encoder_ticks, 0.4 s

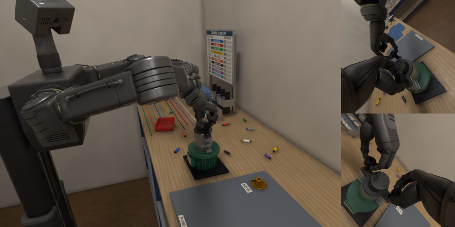R joints 109 29 -115 104 66 -55 73, 561 -55 224, -1 0 -100, 98 22 -1, 20, tips 14 24 104, 19 55 104, 5 57 105, -8 34 52, -17 33 47. L joints 93 31 -96 81 116 -56 -41, 563 51 222, 0 2 -100, -13 99 2, 20, tips 11 -23 104, 20 -57 105, 5 -56 104, -8 -34 52, -18 -33 47. Torso joints 831. Base. Camera 285 -818 604, 17 91 -37, 97 -22 -9
3286,2381,737,3227,2800,1423,2881,20,14,24,104,19,55,104,5,57,105,-8,34,52,-17,33,47,3106,2406,951,2969,3364,1407,1583,20,11,-23,104,20,-57,105,5,-56,104,-8,-34,52,-18,-33,47,831,0,0,2048

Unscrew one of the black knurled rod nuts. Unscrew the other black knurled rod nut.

3153,2440,890,3044,3300,1501,1786,5,14,39,99,19,49,103,5,50,103,-8,34,49,-17,33,45,3273,2403,747,3209,2856,1509,2684,5,15,-39,99,19,-50,103,5,-49,102,-8,-34,50,-18,-33,45,831,0,0,2048
